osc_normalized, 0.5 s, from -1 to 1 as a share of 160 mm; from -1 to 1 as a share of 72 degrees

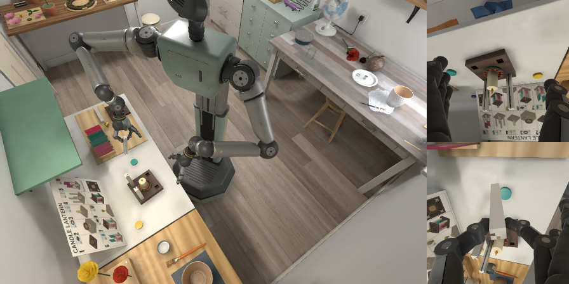R 386 -297 999, 26 6 -96, -88 42 -21, 14, tips 0 -17 145, 23 85 142, 0 15 146, -23 82 144. L 404 46 969, 35 -36 -86, 76 65 4, 126, tips 0 76 145, 23 -74 147, 0 -74 147, -23 -74 147. Base. Camera 819 434 2105, -49 -21 -84, -44 90 3

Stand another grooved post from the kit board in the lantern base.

[0.196, 0.735, -0.085, 0.151, -0.020, 0.052, 1.00, 0.000, 0.045, -0.026, 0.000, -0.038, 0.021, 0.000, -0.059, -0.040, 0.000, -0.014, 0.002, -0.003, 0.002, 0.001, 0.000, 0.000, 0.000, -1.00, 0.000, 0.000, 0.000, 0.000, 0.000, 0.000, 0.000, 0.000, 0.000, 0.000, 0.000, 0.000, 0.000, 0.000, 0.000]
